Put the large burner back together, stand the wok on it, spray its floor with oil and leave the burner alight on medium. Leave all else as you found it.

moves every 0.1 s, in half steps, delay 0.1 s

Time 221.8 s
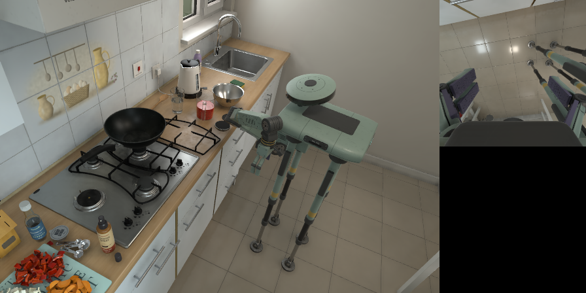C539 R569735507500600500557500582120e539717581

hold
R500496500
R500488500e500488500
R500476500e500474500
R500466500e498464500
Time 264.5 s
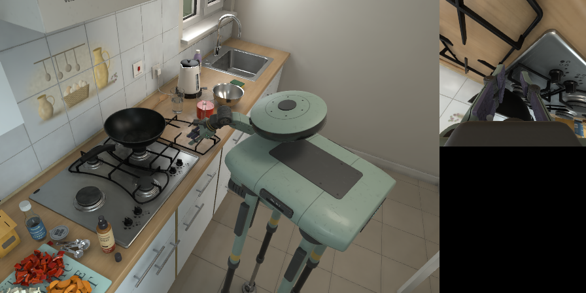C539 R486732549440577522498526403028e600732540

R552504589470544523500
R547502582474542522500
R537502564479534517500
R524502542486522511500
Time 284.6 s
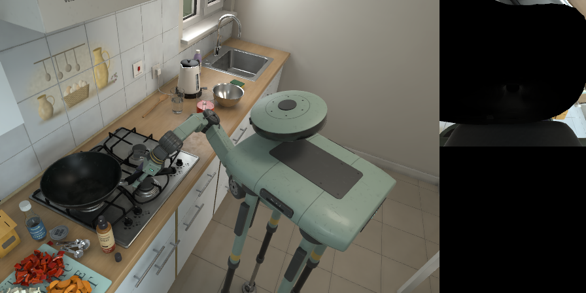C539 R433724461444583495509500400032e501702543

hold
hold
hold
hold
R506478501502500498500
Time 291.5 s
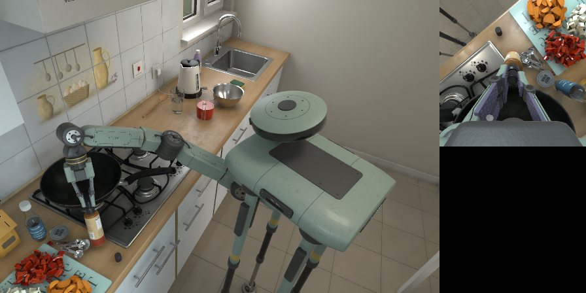C539 R401709419515594470411500455016e464688477

hold
R500502500
R501510496
R503518493
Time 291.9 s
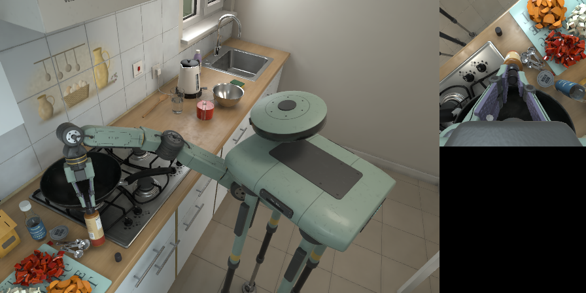C539 R401709419515594469411500455016e464688477

R502526491
R502530491
R500528492
R499524494
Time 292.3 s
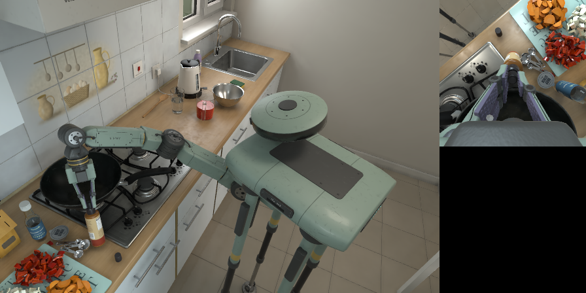C539 R401710419515594469411499455016e464688479

R496514499
R494504501
R494502501
R496502501
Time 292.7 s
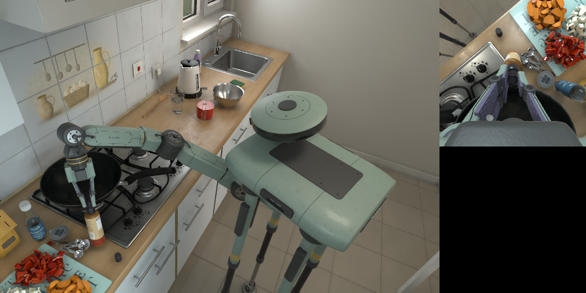C539 R401709419516594469411500455016e464688477

R500510498
R503518495
R502526491
R500532492
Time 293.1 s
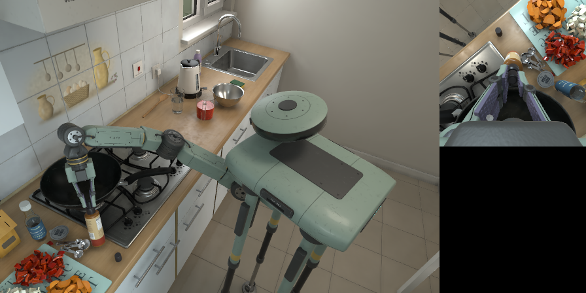C539 R401710419515594469411499455016e464688479

R500528492
R499524494
R495514497
R494504501
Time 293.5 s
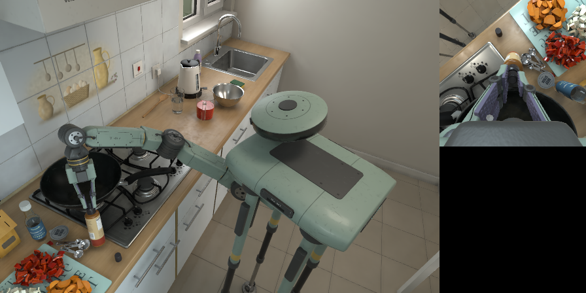C539 R401710419515594469411499455016e464688479

R494502501
R496504501
R500510498
R501518496
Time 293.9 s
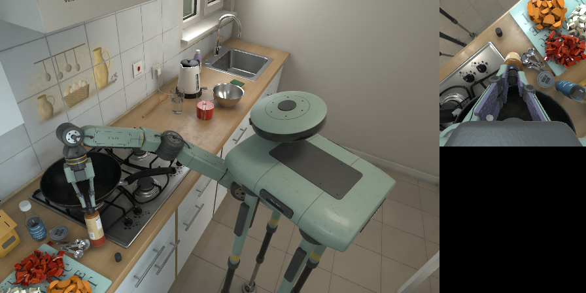C539 R401709419516594469411500455016e464688477

R503526493
R500532492
R500528492
R499524494
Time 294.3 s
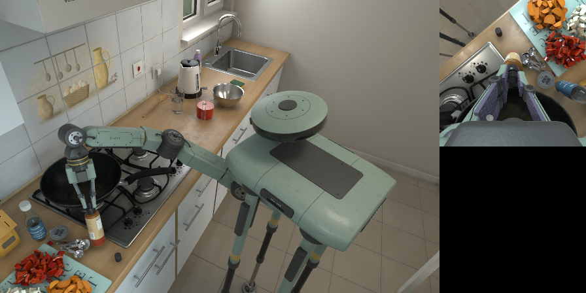C539 R401710419515594469411499455016e464688479

R495514497
R494504501
R494502501
R496502501
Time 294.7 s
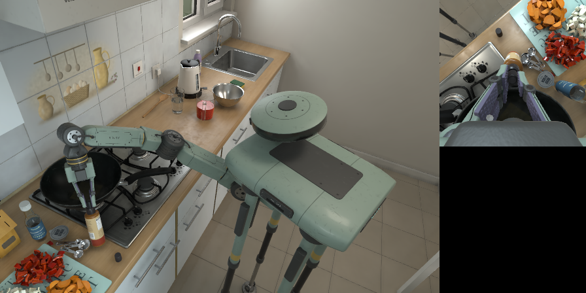C539 R401709419515594469411500455016e464688478

R498500500
hold
hold
R501494496501488504500
R506488489502476510500
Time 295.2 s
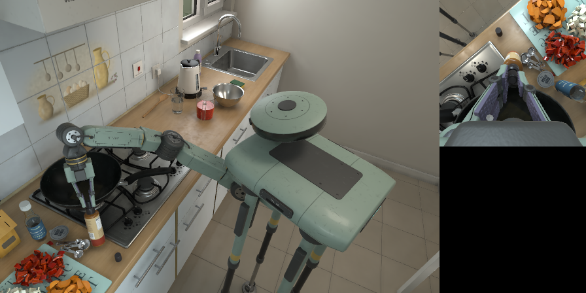C539 R401709419516594470412499452016e464688476

R512488479503456516500
R515490476507440521500
R516490472508424527500
R518490471506418527500
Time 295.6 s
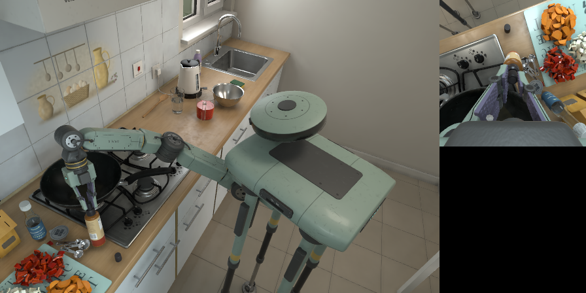C539 R403707414511598481440491420016e465685471

R520494469507412523500
R522498471508410519500
R522498471507410515500
R522498471507408515500
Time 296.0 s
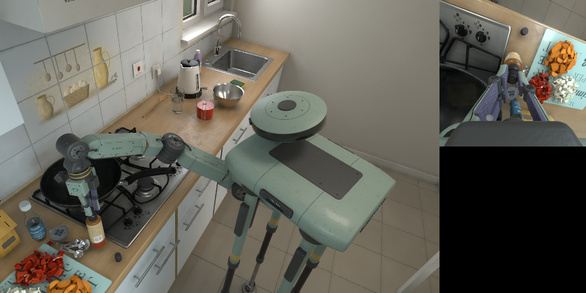C539 R407706408506599491495491400016e466684468

R521498475505408511500
R520500479504408507500
R517500484503410505500
R517502484503408505500
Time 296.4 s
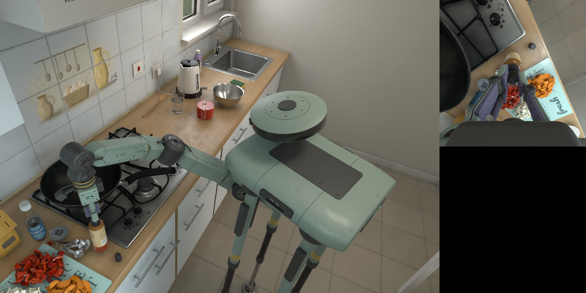C539 R412706403501600498567498426016e466684465

R517502486503408503500
R516502488500410502500
R512502491500418500500
R509504494500432500500
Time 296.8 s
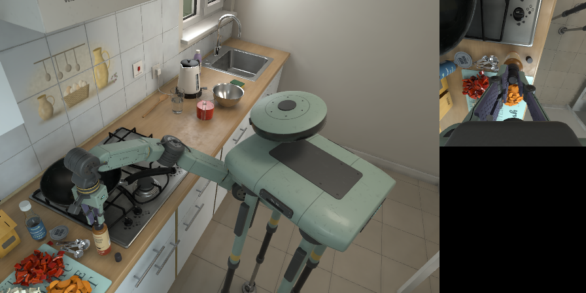C539 R415707400500600500599500483016e465685465

R505508497500450500500
R502510500500466500500
R502506500500482500500
hold
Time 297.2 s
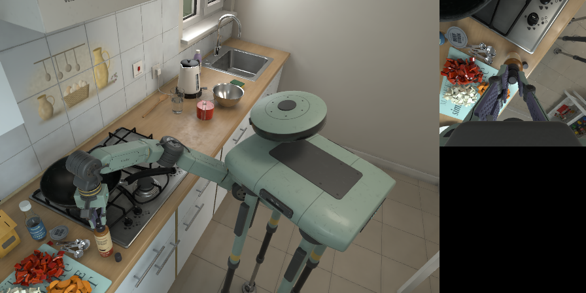C539 R416708400500600500599500510016e465686465

hold
R498500500500500498500
hold
hold
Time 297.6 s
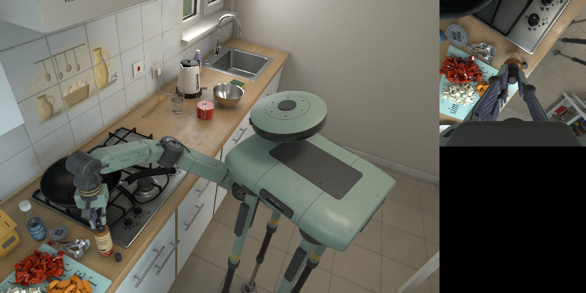C539 R416708400500600500599500511016e465686465

R502502500500500500524
hold
R500502500500500500500
hold
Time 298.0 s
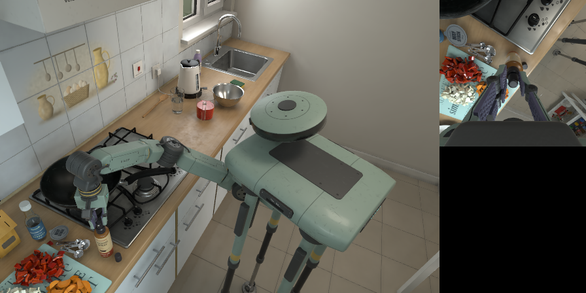C539 R416708400500600500599500511025e465686465

hold
hold
hold
hold
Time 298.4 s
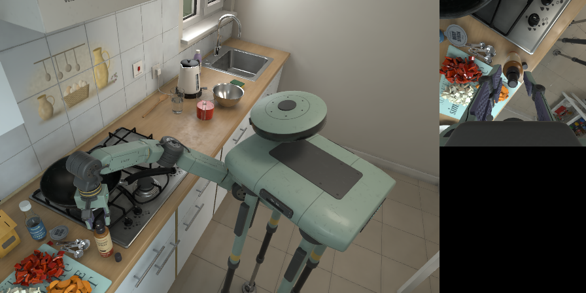C539 R416709400500600500599500511041e465686465

hold
hold
hold
hold
